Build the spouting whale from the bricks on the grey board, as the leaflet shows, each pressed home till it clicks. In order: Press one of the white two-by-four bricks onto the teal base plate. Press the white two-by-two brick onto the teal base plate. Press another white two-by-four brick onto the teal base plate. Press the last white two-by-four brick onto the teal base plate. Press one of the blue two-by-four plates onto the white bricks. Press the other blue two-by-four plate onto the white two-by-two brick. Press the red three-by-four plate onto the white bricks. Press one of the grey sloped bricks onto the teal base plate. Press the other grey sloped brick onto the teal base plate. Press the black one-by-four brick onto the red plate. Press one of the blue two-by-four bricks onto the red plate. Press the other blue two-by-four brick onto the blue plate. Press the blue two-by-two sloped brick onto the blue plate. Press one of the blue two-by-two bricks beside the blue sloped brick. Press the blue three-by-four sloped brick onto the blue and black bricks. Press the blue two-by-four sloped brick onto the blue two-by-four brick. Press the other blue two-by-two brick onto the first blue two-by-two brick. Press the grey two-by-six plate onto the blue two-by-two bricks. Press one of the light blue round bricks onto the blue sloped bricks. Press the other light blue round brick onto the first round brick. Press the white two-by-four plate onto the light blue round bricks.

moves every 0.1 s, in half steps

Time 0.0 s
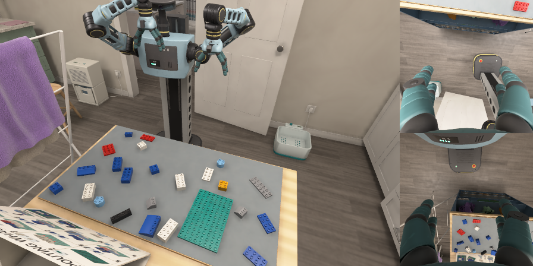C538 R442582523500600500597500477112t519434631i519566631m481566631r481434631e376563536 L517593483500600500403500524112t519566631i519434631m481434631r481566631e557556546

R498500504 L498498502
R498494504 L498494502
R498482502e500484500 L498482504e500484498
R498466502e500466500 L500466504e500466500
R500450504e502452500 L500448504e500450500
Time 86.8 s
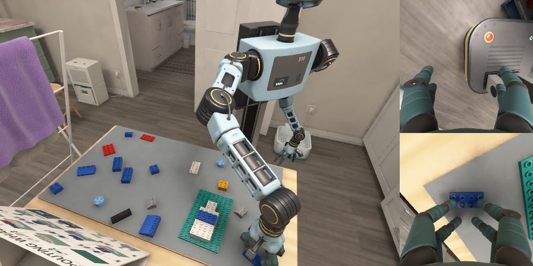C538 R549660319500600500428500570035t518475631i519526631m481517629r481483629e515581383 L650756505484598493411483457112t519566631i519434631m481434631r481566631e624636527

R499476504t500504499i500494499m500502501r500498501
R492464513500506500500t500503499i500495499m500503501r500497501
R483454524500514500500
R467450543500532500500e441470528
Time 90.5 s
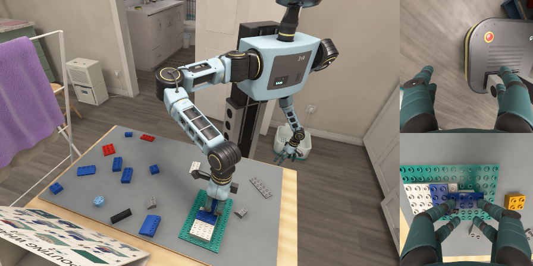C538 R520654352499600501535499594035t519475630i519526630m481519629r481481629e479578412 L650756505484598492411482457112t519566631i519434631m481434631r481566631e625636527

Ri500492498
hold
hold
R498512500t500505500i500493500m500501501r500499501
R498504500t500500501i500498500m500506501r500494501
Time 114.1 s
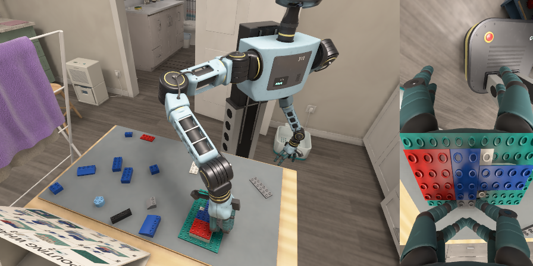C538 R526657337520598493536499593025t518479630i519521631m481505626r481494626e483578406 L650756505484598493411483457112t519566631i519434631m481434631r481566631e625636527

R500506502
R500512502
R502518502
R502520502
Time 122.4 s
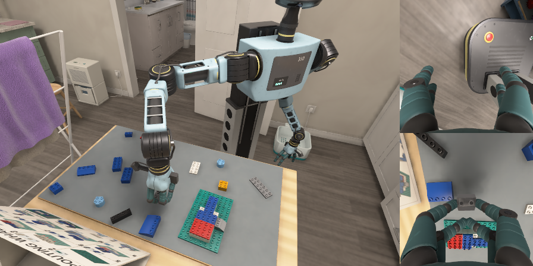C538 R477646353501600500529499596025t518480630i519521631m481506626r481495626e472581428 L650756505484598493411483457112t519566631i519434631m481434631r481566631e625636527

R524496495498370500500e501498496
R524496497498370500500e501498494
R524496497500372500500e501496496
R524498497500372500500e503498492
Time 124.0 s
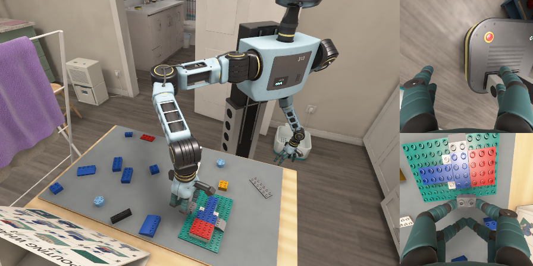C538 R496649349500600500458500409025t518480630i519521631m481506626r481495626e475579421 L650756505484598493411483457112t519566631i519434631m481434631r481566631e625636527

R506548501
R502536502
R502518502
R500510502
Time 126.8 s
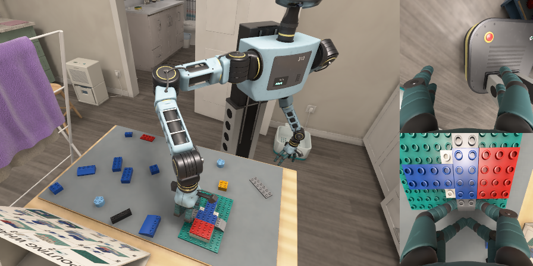C538 R497659348500600499464499407026t518479630i519521631m481506626r481495626e476579418 L650756505484598493411483457112t519566631i519434631m481434631r481566631e625636527

R502498502t500497500i500503500m500503500r500497500
Rt500496500i500505500m500505500r500495500
Rt500495500i500506500m500513503r500487503
R502494502i500504500m500515503r500485503
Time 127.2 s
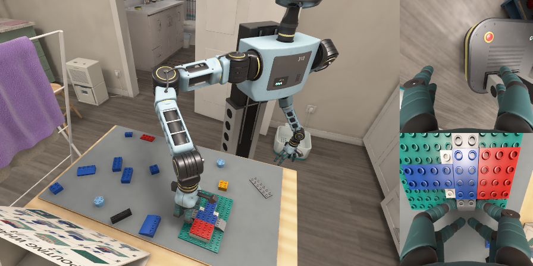C538 R497659348500600500464500407034t518475630i519525631m481510627r481490627e476579418 L650756505484598493411483457112t519566631i519434631m481434631r481566631e625636527

R502476502t500500501i500501500m500513503r500487503
R500454502i500499500m500508502r500491502e496504513
R500444502e496504513
R500446500m500503501e497506510
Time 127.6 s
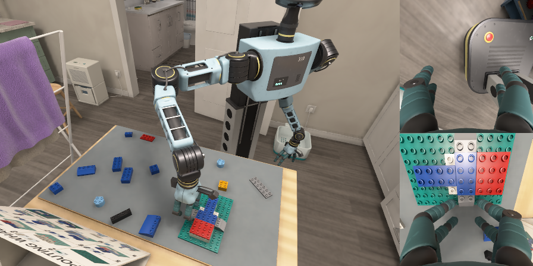C538 R497654348500600500464500407037t518474631i519527631m481524630r481476630e475579420 L650756505484598493411483457112t519566631i519434631m481434631r481566631e624636527

R502458500
R502472502
R500484502
hold
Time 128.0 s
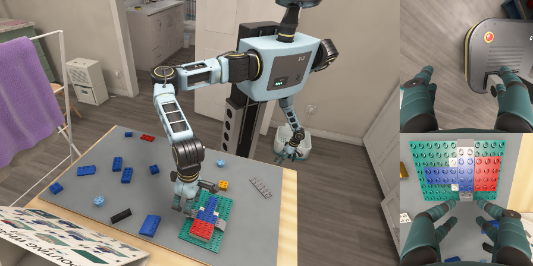C538 R497647348500600500464500407036t518474631i519526631m481526631r481475631e475580421 L650756505484598493411483457112t519566631i519434631m481434631r481566631e625636527

hold
hold
B499499499
B495492495
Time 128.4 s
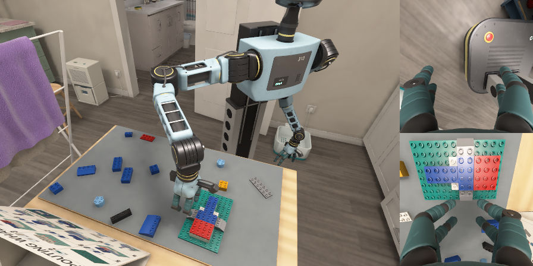C538 R496647349500600500464500407036t518474631i519526631m481526631r481474631e475580421 L650756505484598493411483457112t519566631i519434631m481434631r481566631e625636527

B487479488
B479466481
B475460477
B475461477
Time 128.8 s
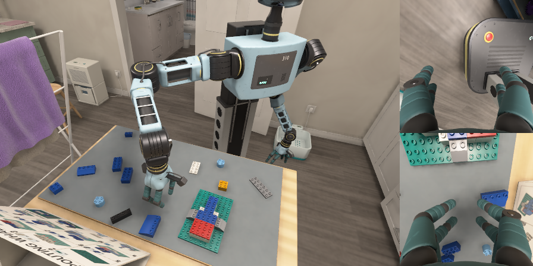C538 R471647356500600500459500409036t518474631i519526631m481526631r481474631e457580428 L633756503484599494409483463112t519566631i519434631m481434631r481566631e612636527

B480468481
B489481489
hold
R514496497
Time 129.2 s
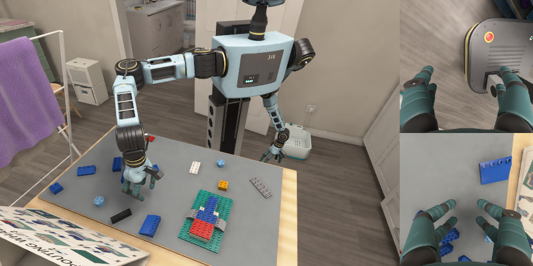C538 R460647360500600500456500410036t518474631i519526631m481526631r481474631e444580434 L626756503484598494408483465112t519566631i519434631m481434631r481566631e603636527

hold
hold
hold
hold
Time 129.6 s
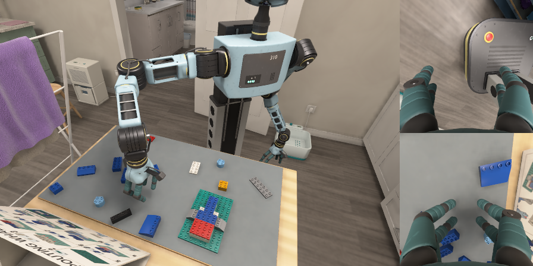C538 R460647360500600500456500410036t518474631i519526631m481526631r481474631e444580434 L626756502484598494408483465112t519566631i519434631m481434631r481566631e603636527

hold
hold
hold
hold
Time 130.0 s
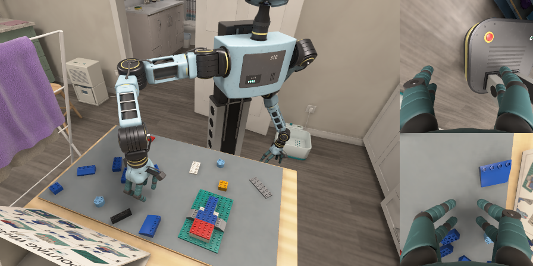C538 R460647360500600500456500410036t518474631i519526631m481526631r481474631e444580434 L626756503484598494408483465112t519566631i519434631m481434631r481566631e603636527

hold
R495498497500512500500t500504500i500496500m500496500r500504500
R490496492500528500500
R480494484500556500500t500501500i500499500m500499500r500501500
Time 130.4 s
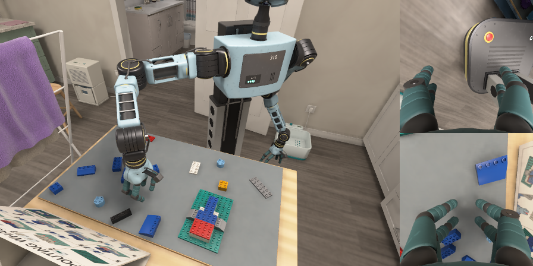C538 R459647359500600500448500415030t518477631i519523631m481523631r481477631e444580433 L626756503484598494408483465112t519566631i519434631m481434631r481566631e603636527

R475492479500580500500t500506498i500492498m500491498r500508498
R472492475500600500500t500501500i500499500m500499500r500500501
R473494477500610500500t500506498i500492498m500492498r500507498
R473494477498616502500t500498501i500501501m500502501r500498501
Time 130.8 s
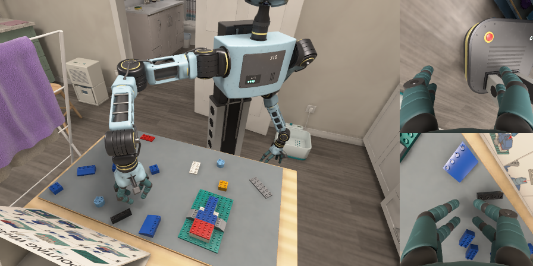C538 R454646355501600501409501458021t518481630i519519630m481518630r481481630e446579430 L626756502484598494408483465112t519566631i519434631m481434631r481566631e603636527

R475492479498618502500
R473494479498618502500
R475494479498616500500
R473496479498612500500
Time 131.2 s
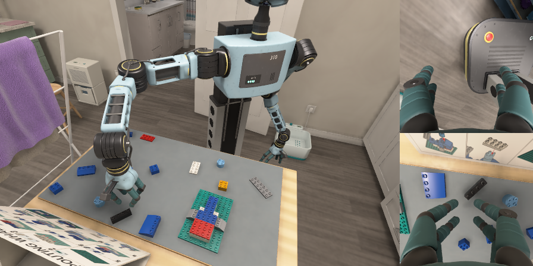C538 R449645351500600500404500527026t518478631i519521631m481521631r481479631e447578427 L626756502484598494408483465112t519566631i519434631m481434631r481566631e603636527

R475498479500604500500
R475500481500592500500
R478506482500580502500
R480514484498566502500
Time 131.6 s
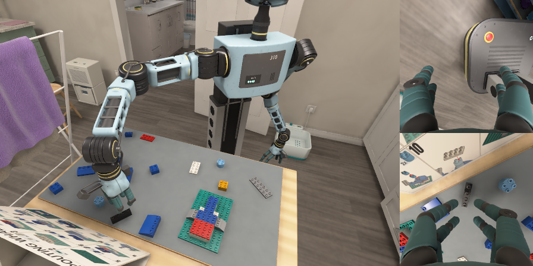C538 R445646347501600501432500573027t518478631i519521631m481521631r481479631e449578423 L626756502484598494408483465112t519566631i519434631m481434631r481566631e603636527

R482522485498550502500
R488524490498530500500
R495522497
R500514500
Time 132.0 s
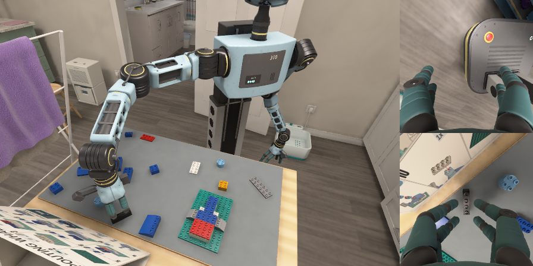C538 R442650345500600500446500584027t518478631i519521631m481521631r481479631e451578420 L626756502484598494408483465112t519566631i519434631m481434631r481566631e603636527

hold
hold
hold
R500516502500500502500
R502532500
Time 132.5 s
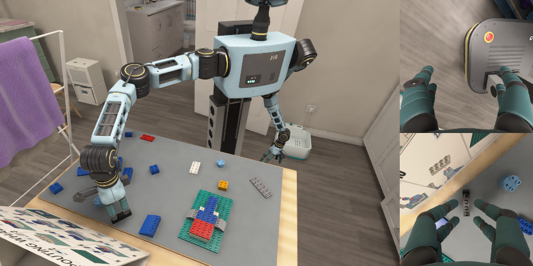C538 R442652345500600500446500584027t518478631i519521631m481521631r481479631e451578419 L626756503484598494408483465112t519566631i519434631m481434631r481566631e603636527

R502540500
R502538502500498500500
R500530502
R502522502t500505500i500495500m500495500r500505500
